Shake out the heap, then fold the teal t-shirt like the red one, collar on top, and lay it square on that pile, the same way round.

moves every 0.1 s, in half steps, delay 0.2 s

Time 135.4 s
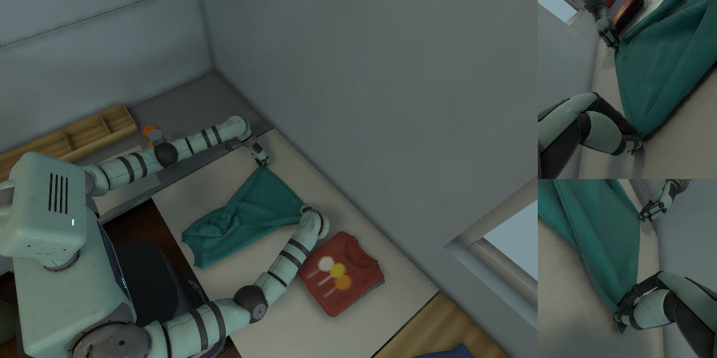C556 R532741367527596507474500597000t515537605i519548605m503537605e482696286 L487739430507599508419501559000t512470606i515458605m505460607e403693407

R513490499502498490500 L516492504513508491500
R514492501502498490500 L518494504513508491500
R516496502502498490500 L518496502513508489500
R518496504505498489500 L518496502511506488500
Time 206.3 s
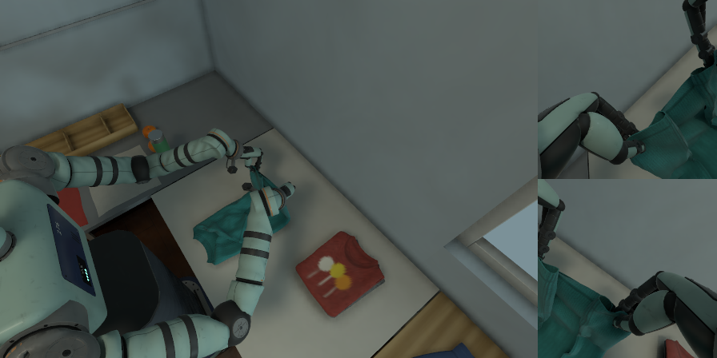C556 R504700367491596526579491560000t512530605i519539605m504542606e473676270 L483700397514599495415509448001t514477604i518463604m503464604e388687386

R454480470501500494500t502516495i497490496 L456480471501504494500
R452488468501500494500t502518493m500494496 L454486470501506494500
R450494468501498494500t502520493i495492496m500493497e487516468 L452492470501504496500e459518492
R450500468501498494500 L452500470501502496500
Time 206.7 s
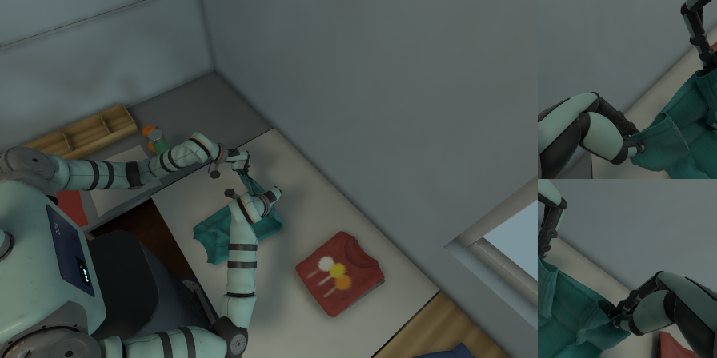C556 R494697361496596528579486560000t512530605i521538604m503541606e472681263 L473697391519598495414514451001t514477604i518463604m503464604e380693385

R452506468501500494500m501493497 L452506468501504494500
R452510468501500494500 L454512468501504494500
R454512470501498494500t502520492 L456512471501502494500
R456514471501498494500 L456514471501502494500
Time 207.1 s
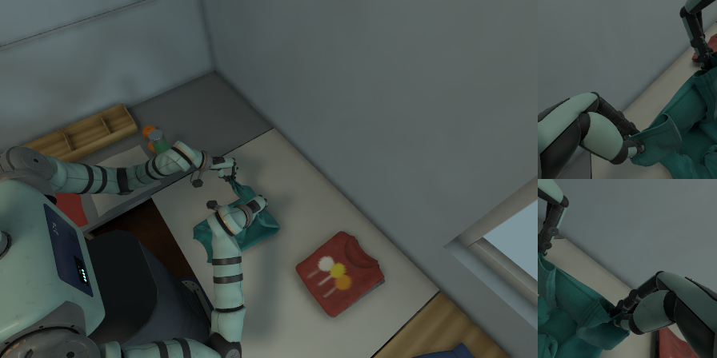C556 R483698354500596529578481560000t513531605i521538604m503540606e468686256 L463698384523597496414519453001t514476604i518463604m503464604e369698382

R456516471503500495500t502517493i495492496 L456516471501504494500
R454520470503500495500t501516495i495493497m501494497 L456518471501502494500
R456522471501500494500t501511497i496496498m501496498e480520471 L458522471501502496500
R459526472499500494500i497495498 L459526474501502496500
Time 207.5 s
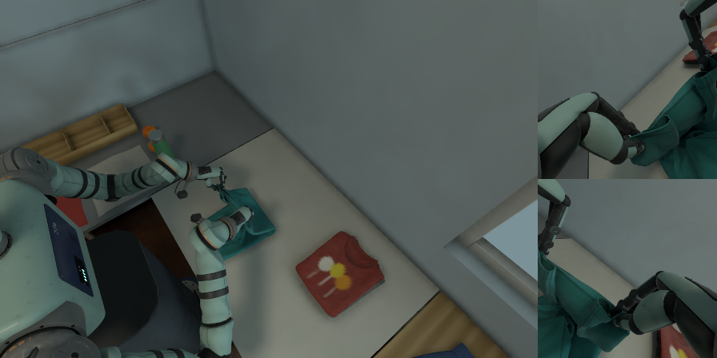C556 R474702348505595532576476560000t512531605i520539604m503540606e462692250 L454702378528596497414524455001t514476604i518463604m503464604e357702378

R463532475499500494500 L463530475501502496500
R464534477501500494500i499493497 L464534477501502496500
R464536477501500496500 L464536477501502494500
R464536477501500496500 L464538477501502494500e442498492
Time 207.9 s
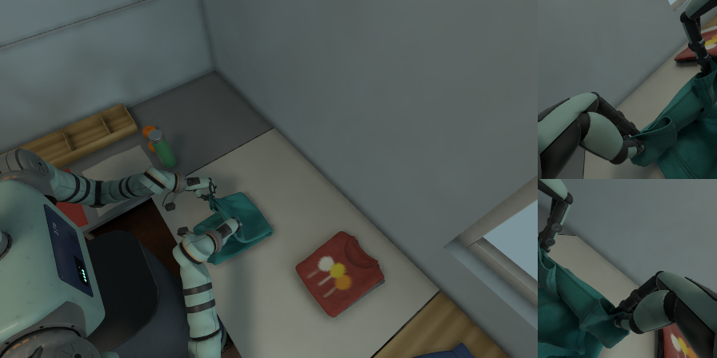C556 R466710342509594532575472560000t512531605i518540605m503541606e456696243 L446709372531595498414527456001t514476604i518463604m503464604e345705375

R466538478501502494500 L466538478501502496500
R470542480 L470540480501502496500
R471544483501500496500e483504475 L473544483501502496500
R477546484503500497500e489502477 L477546484501500496500
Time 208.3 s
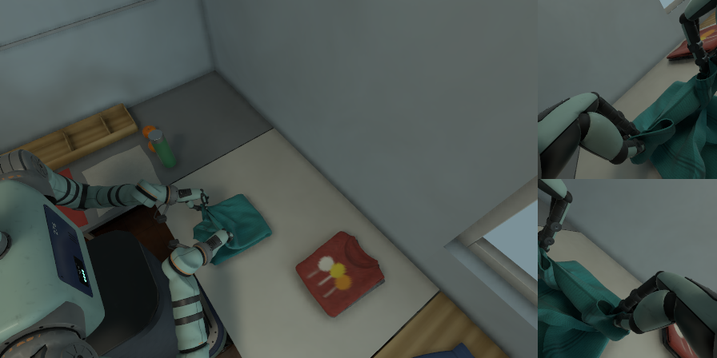C556 R458719338513594533575469559000t512531605i519540605m504541607e450700237 L438718368535594498415531458001t514476604i518463604m503464604e333704372

R481546485503500497500e487504478 L479548485501500496500
R481550485e484506482 L480548487501500496500
R482544488502500499500e485504484 L482544488
R488526491 L489526493502500499500
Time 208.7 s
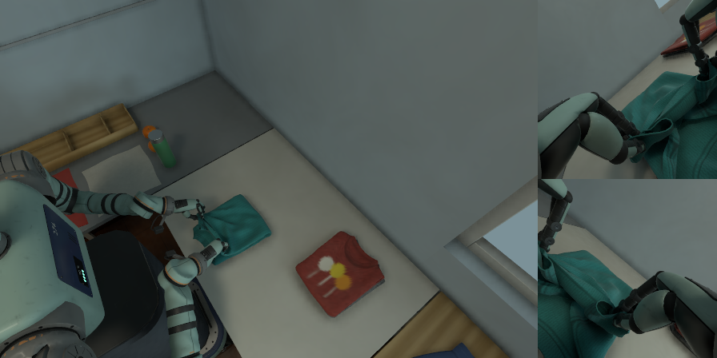C556 R454730335515593534574466559000t512531605i519540605m504541607e447700233 L434729365537593499416533458001t514476604i518463604m503464604e325704368

L495506497
R500498500
L500498500
hold
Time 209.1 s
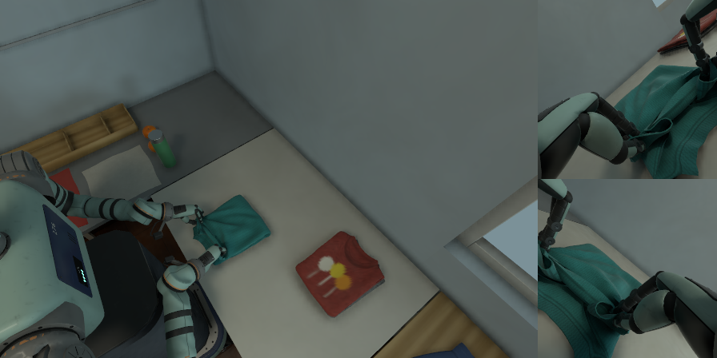C556 R452734334515592535574466558000t512531605i519540605m504541607e446701232 L433733364538593500416534458001t514476604i518463604m503464604e323703366

hold
R493498494498500501500 L495498497497498503500
R488502491495502503500 L493502496497498505500
R488504491497502505500 L493502496497498505500
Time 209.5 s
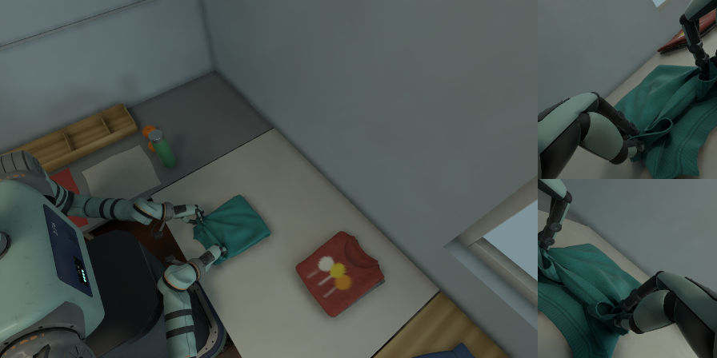C556 R452734333515593534574467559000t512531605i519540605m504541607e445701231 L433734364537593499416533458001t514476604i518463604m503464604e323704366

R490504491497502505500 L493504496497498505500
R493504494494504507500 L494506499496496507500
R497504497494504507500 L496506499496496507500
R499502498
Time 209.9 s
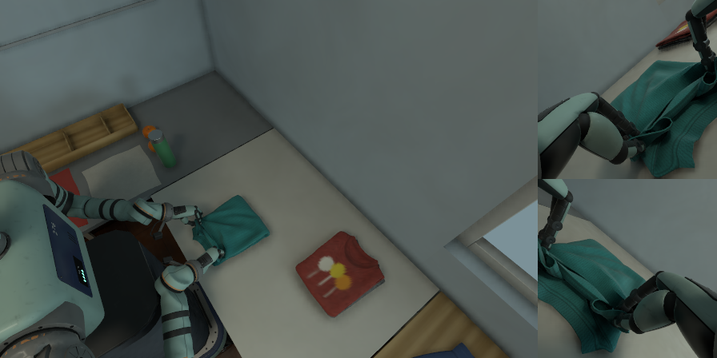C556 R450735332511594531577472558000t512531605i519540605m504541607e443702231 L431735363533595497415528455001t514476604i518463604m503464604e323704365

hold
L498498500
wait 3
R500498500 L500498500
L500498502
R500498500
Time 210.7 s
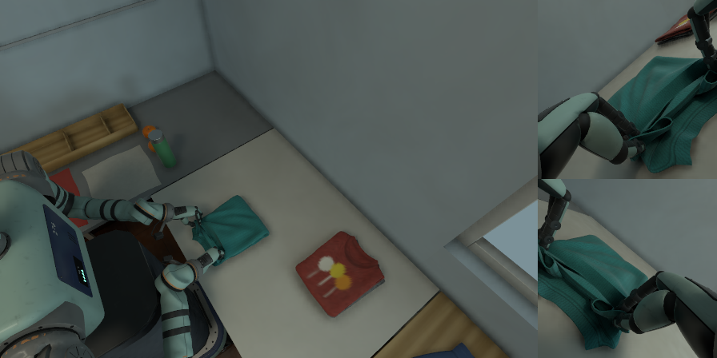C556 R450736331510595529577474558000t512531605i519540605m504541607e443702232 L431736363531595497415526454001t514476604i518463604m503464604e324704365

hold
hold
Rt501510497i498494498 Li498509495
Rt501503498i499502500m500503499 Lt500490497i500500499m500496500
Rt501490499i500518502m500512499 Lt499503500i501481503m500481502
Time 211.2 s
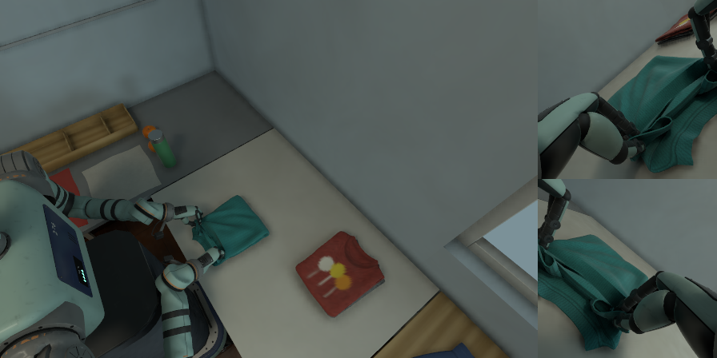C556 R450736332510595529577474558000t512531605i519540605m504541607e443702232 L431736364531595497415526454001t514476604i518463604m503464604e324704365

Rt501481499i501524501m500528500 Lt499513501i500472502m500474502
Rt501480500i500524500m500522500 Lt499516501i499476501m501477501
Rt500487500i499516499m500516499 Li498483499m501484499
Lt500505500i499493499m501491499
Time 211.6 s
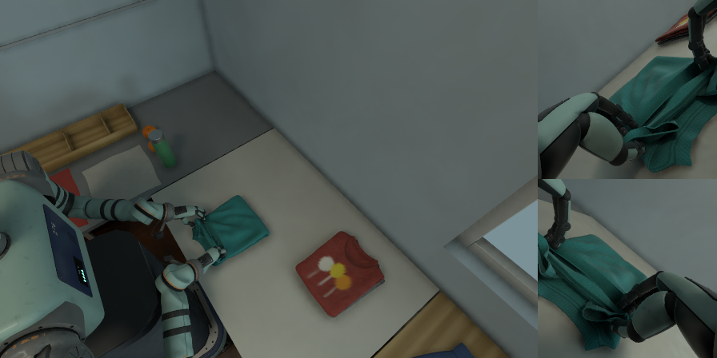C556 R450736332510595529577474558033t513516605i519560606m503563606e443702232 L431736364531595497415526454033t513485605i519439606m503440606e324704365

hold
hold
hold
hold
hold
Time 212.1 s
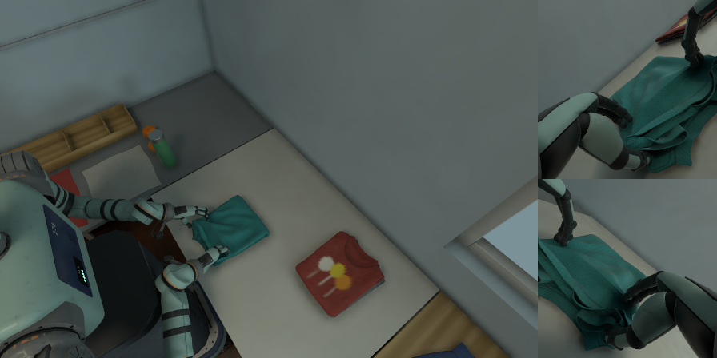C556 R450736332510595529577474558046t513510605i518568606m503569605e443702232 L431736364531595497415526454046t513490605i518432605m504431605e324704365

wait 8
R497492497497500503500 L495492495499500506500
R494488492494500509500 L492486490495500511500
R492490492491500512500 L491488487493498511500
R491496494491500510500 L489494487493498511500
R491500494493500511500 L491500487493498513500
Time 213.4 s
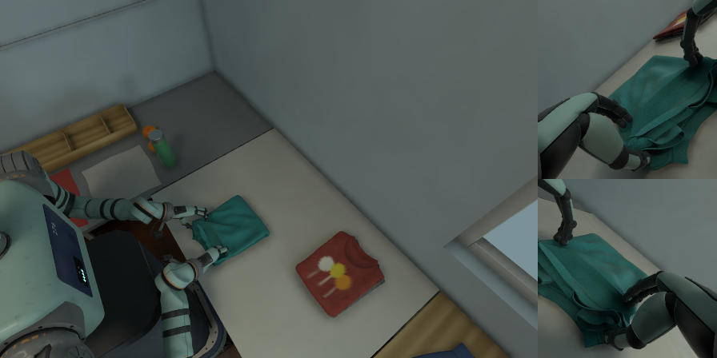C556 R449735330505597525579481559046t513510605i518568606m503569605e442702232 L430735362525597494414519453046t513490605i518432605m504431605e325705364

R492502492493500511500 L490502489495498513500
R495500495
R497498497498500501500
hold
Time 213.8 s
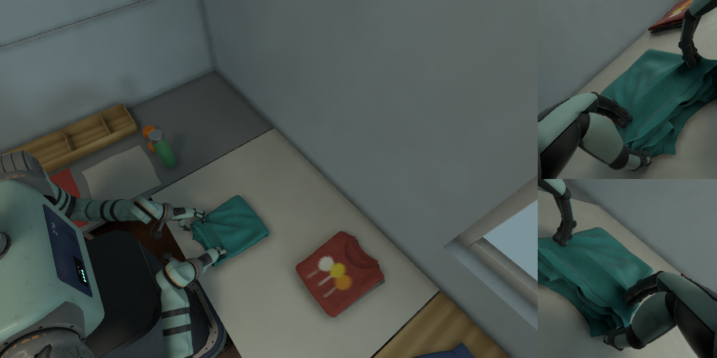C556 R447736329498598521580488559046t513510605i518568606m503569605e442703232 L428735360518598490413511451046t513490605i518432605m504431605e326705362

L499498498
R500498500
R500504500e508498500 L500504500
R500510500 L500512500
R500514498 L499514498
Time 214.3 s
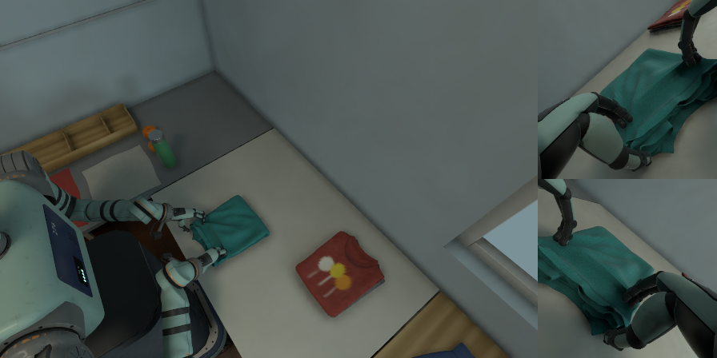C556 R447736329498598520580489559046t513510605i518568606m503569605e442703233 L428736360518598490413511451046t513490605i518432605m504431605e326706362

R498512500 L499514498
R498512500 L498514500e498496508
R498512500 L498512500
R498508500 L499508498
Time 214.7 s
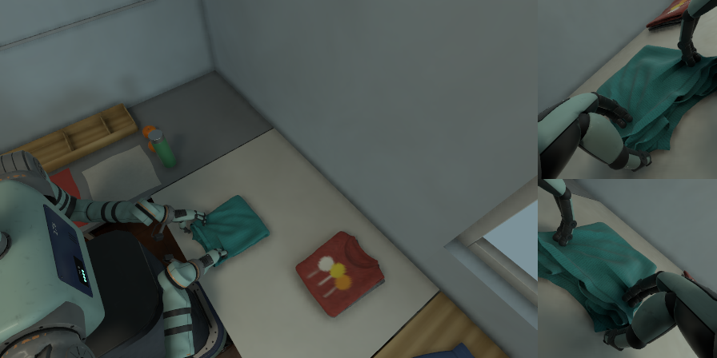C556 R447739329498598520580489559046t513510605i518568606m503569605e442702232 L428739360517598491413511451046t513490605i518432605m504431605e326705363

R499502498
Rm500499501 Lm500501501
L500502500
Rt500503500i500497500m500497501 L500502500498500501500t500497500i500503500m500503501
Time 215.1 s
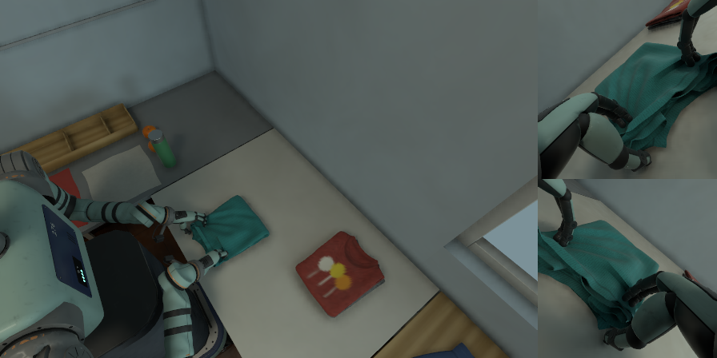C556 R447741329499598521580488559046t513510605i518569606m504570605e442702232 L428741360518598491413512451046t513490605i518431605m504431605e326705363

R500502500t500505500i500495500m500495501 Lt500495499i500505500m500505500
Rm500495500 Li500505500
R500502500t500505500i500494500m500495500 L500504500t500495500i500505500m500505500
R500504500t500504500i500494500m500495500 Lt500496500i500505500
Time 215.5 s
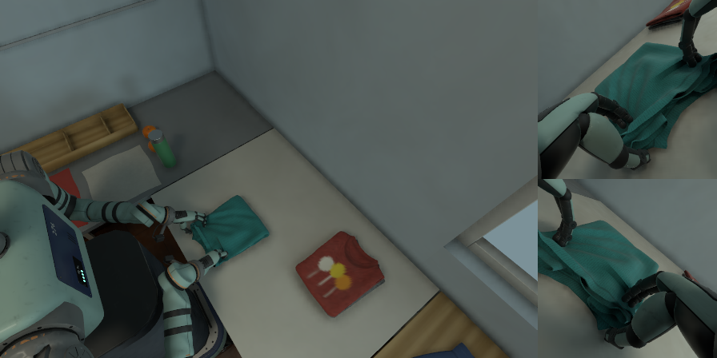C556 R447741329499598521580488559041t513513605i518566606m504568605e442702232 L428740360518598490413511451041t513487604i518434605m504432605e326705363

R500504500t500504500i500493500m500495500 L500504500i500505500m500504501
R500504500497500503500t500504500i500493499m499500500 Lt500496500i500505500m500504501
Rt500504500i500492499m500501500 L498504500499500504500i500506500m500504501
Rt500505500i500492500 Lt500497500i500506500m500499500
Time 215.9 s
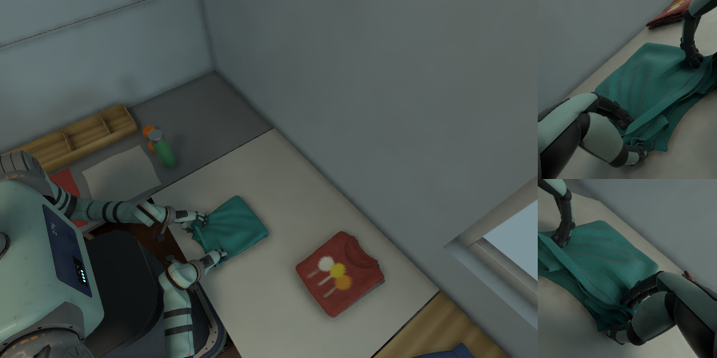C556 R448741329498598520580489559032t513518605i518560606m504565605e442702233 L428740360518598490413511451033t513482604i518439606m504435605e326705363

R500504500t500505500i500494500 L500506500t500496500i500507499
Rt500505500i500498500 Li500507499
R500506500t499505500i500498499 L500506500t499496500i500505499
Rt499505500 L500506500497500503500t499496500i500502500
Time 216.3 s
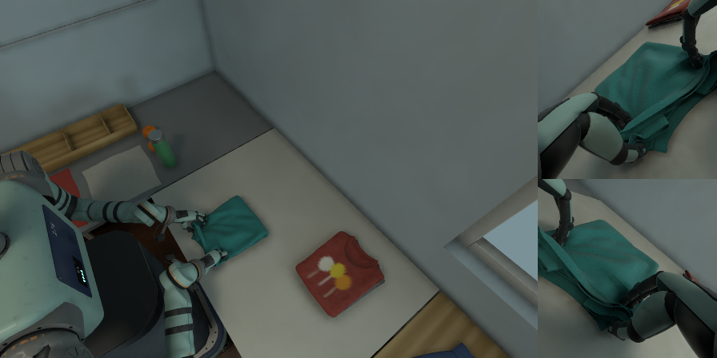C556 R448741329498598520580489559026t513523605i518557606m504565604e443702233 L428741360518598490413511451027t513478604i518442606m504435604e327705363

R502506500t499506499 L500506500
R502506500497500503500t500506499 L502506500t500496500
Rt500506499 Lt500496500
Lt500496500
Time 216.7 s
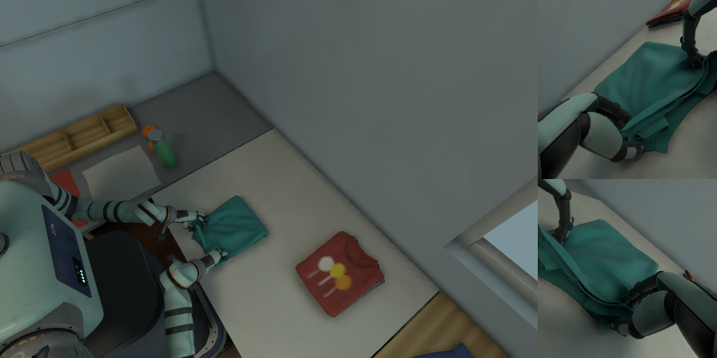C556 R448741330498598520580490559021t513528605i518557606m504565604e443702233 L428741360517598490413510451023t513475605i518442606m504436604e327705363

Rt500504500 Lt500496500
Lt500495500
Rt500503500
Rt499504500 Lt500494499
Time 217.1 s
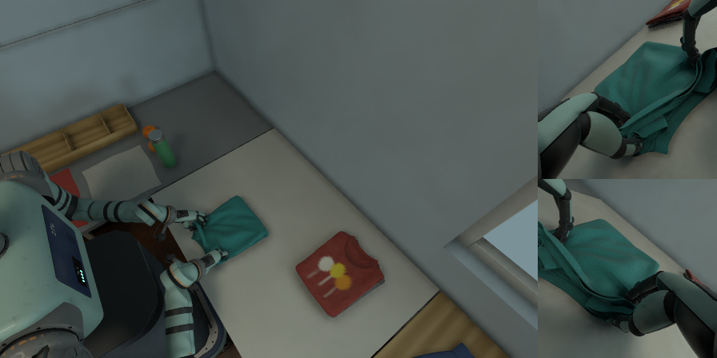C556 R448741330497598520580490559017t513531605i518557606m504565604e443702233 L428741360517598490413510451020t513471605i518442606m504436604e327705363

Rt499505500 Lt500494499
Rt499505500
Rt500506499 Lt500495499
Rt500507499i500496499m500500501 Lt500495500
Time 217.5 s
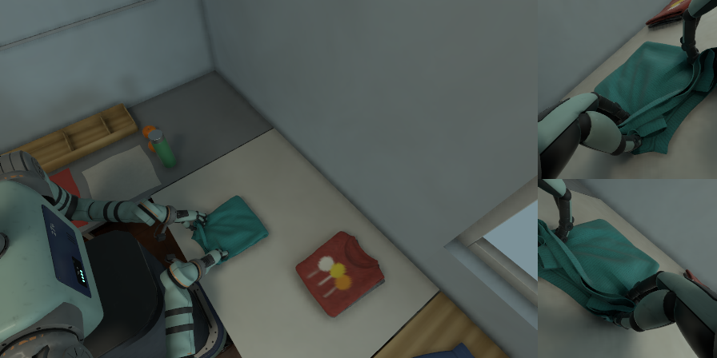C556 R448741330497598520580490559014t513534605i518557606m504565604e443702233 L428741360517598490413510451016t513467605i518442606m504436604e327705363

Rt501510496i499492498m500498501
Rt501515494i499486497m500494500 Lt500496500
Rt501518493i499485496m500494500 Lt500495499i500504499m499499501
Lt501491496i499508498m499501501
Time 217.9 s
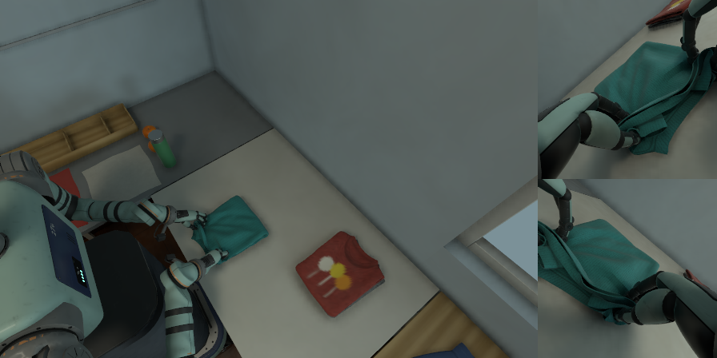C556 R448741330497598520580490559008t514539604i518556606m504564604e443702233 L428741360517598490413510451013t513464605i518442606m504436604e327705363

Lt501486494i499512497m500504501
Rt501516493i499486495m500495499 Lt501485493i499513496m500504500
Rt501516493 Lt501488494
hold
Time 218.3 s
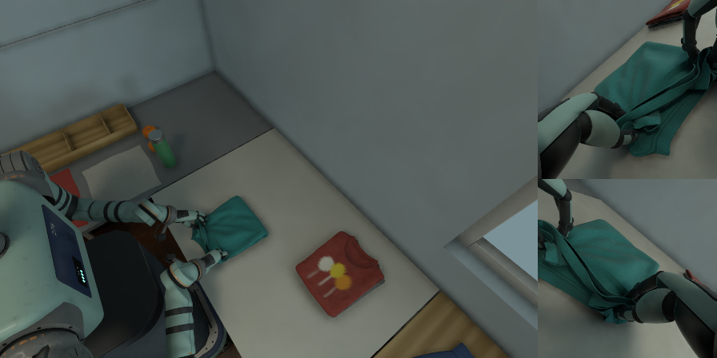C556 R448741330497598520580490559005t513541604i517555606m504561604e443702233 L429741360517598490413510451005t513459603i518444605m504438604e327705363

Ri500486496
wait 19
L498498500502500499500
L498492500507500498500t501494497i500508498m500501501
L498486500507500496500t500512502i500498500m500496501
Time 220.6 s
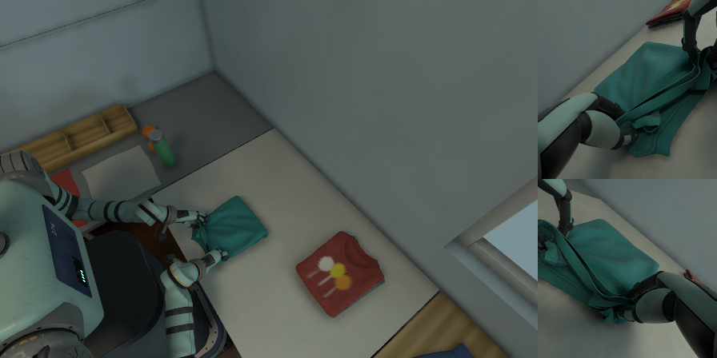C556 R448741330497598520580490559004t514541604i518555606m504561604e443702233 L429740360518598491414511451005t513459603i518445605m504438604e327705363

L500482500508500494500t500528502i500488500m500492501
L500484500508500494500t500531501i500485500m500492501
L499488498508500494500
L497490497508498494500
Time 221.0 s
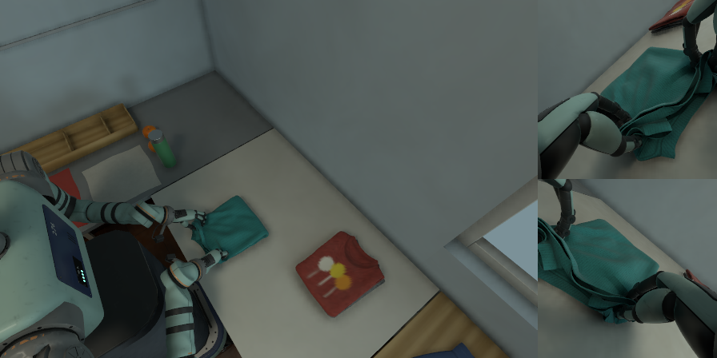C556 R448741330497598520580490559004t514541604i518555606m504561604e443702233 L429737360522597496414518452034t513480605i518435605m504432605e326705362

L497492497508498492500
L497494497508500492500t500501500
L497494497508500494500
hold
